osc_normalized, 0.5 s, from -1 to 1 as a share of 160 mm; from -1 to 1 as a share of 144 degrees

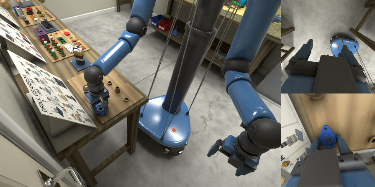R 561 -167 827, 0 0 -100, -98 19 0, 56. L 477 404 924, 0 0 -100, 0 -100 0, 94. Base. Camera 832 242 1484, -56 -36 -75, -61 79 7

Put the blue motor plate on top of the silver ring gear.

[-0.180, -0.390, 0.527, 0.000, 0.000, 0.000, 0.05, 0.000, 0.000, 0.000, 0.000, 0.000, 0.000, -1.00, 0.000, 0.000, 0.000]
